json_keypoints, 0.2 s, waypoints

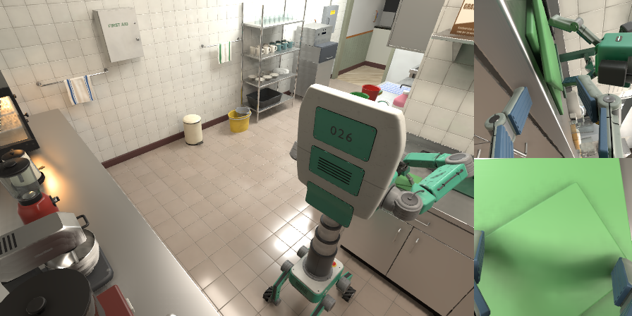R 608 -126 24, 50 -11 -86, -22 -98 0, 116. L 471 -57 14, 91 -41 0, 0 0 100, 50. Base. Camera -1091 -421 1146, 54 61 -58, 75 -66 0
{"right": {"points": [547.7, -111.9, 126.4, 623.1, -59.2, 23.7, 593.2, -191.9, 23.6]}, "left": {"points": [361.7, -8.7, 14.2, 471.4, -57.5, 49.0, 471.3, -57.3, -21.1]}, "base": [0.0, 0.0, 0.000]}

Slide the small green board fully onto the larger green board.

{"right": {"points": [558.3, -109.8, 120.9, 641.6, -71.0, 18.1, 589.1, -196.4, 18.0]}, "left": {"points": [362.3, -9.0, 14.0, 472.0, -57.9, 48.5, 471.9, -57.6, -21.2]}, "base": [0.2, 0.0, 0.000]}
